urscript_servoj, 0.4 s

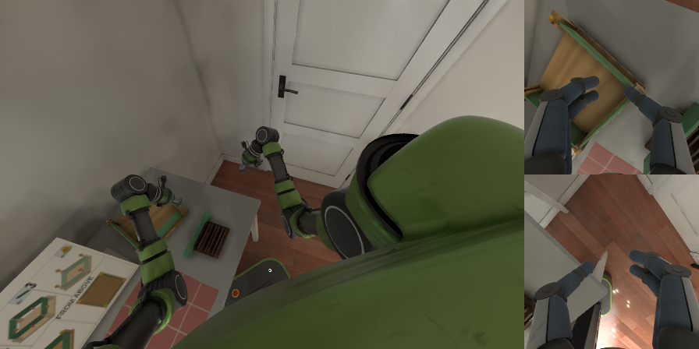R joints 11 13 101 43 -108 85, 569 -236 932, 23 0 -97, 9 -100 2, 50, tips 0 -34 146, 12 33 147, -12 33 147. L joints -2 15 99 29 -111 69, 589 172 926, 35 12 -93, -44 -85 -28, 35, tips 0 27 145, 12 -25 147, -12 -26 146. Torso joints 664. Base. Camera 94 -35 1656, 47 -27 -84, -50 -87 0
servoj([0.1904, 0.2277, 1.7548, 0.7500, -1.8817, 1.4833]) # right
rq_move(153) # right
set_thumb([0.000, -0.034, 0.146]) # right
set_index([0.012, 0.033, 0.147]) # right
set_middle([-0.012, 0.033, 0.147]) # right
servoj([-0.0345, 0.2545, 1.7257, 0.5075, -1.9298, 1.1988]) # left
rq_move(184) # left
set_thumb([0.000, 0.027, 0.145]) # left
set_index([0.012, -0.025, 0.147]) # left
set_middle([-0.012, -0.026, 0.146]) # left
set_torso([0.664])
set_base([0.000, 0.000, 0.0000])

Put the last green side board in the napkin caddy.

servoj([0.1897, 0.2290, 1.7518, 0.7490, -1.8801, 1.4824]) # right
set_thumb([0.000, -0.035, 0.146]) # right
set_index([0.012, 0.033, 0.146]) # right
set_middle([-0.012, 0.033, 0.146]) # right
servoj([-0.1329, 0.0168, 1.9828, 0.1482, -1.8978, 0.4160]) # left
rq_move(183) # left
set_index([0.012, -0.026, 0.147]) # left
set_base([0.000, 0.000, -0.0002])
